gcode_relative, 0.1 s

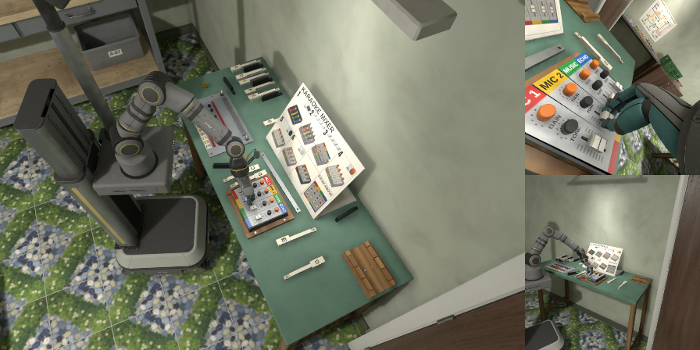R 489 -180 58, 0 0 -100, 27 -96 0, 8, tips 10 28 104, 22 47 106, 6 50 105. Base. Camera 497 -791 1247, 3 51 -86, 100 -5 1

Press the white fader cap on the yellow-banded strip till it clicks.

G91 G1 X0.6 Y0.1 Z1.0 A0.0 B0.0 C0.0 S0.0
M100 (thumb) -2.8 -10.0 3.5
M100 (index) 1.9 6.1 2.0
M100 (middle) 0.5 4.6 1.5
